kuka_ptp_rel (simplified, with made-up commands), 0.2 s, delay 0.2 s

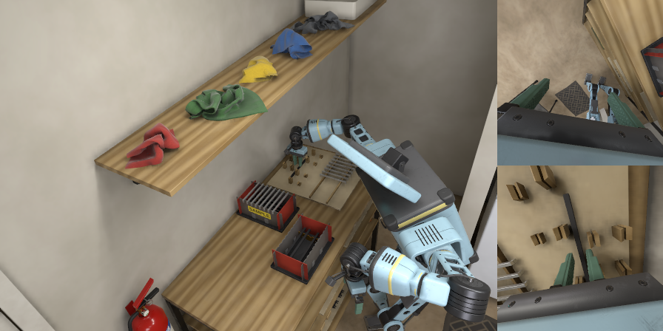R joints 97 94 -87 76 -84 76 -68, 345 -704 875, 1 2 -100, 75 -66 -1, 23. L joints 8 122 32 127 121 -81 48, 365 318 1085, 0 0 -100, 0 -100 0, 110. Torso joints 421. Base. Camera 643 1025 2275, 0 -79 -62, -98 11 -14

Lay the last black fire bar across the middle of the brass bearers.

R: PTP_REL {A1 -0.65, A2 -0.49, A3 -0.46, A4 -0.49, A5 0.33, A6 -1.06, A7 -0.11}
L: PTP_REL {A1 -0.06, A2 0.03, A3 0.01, A4 -0.05, A5 0.00, A6 0.02, A7 -0.03}
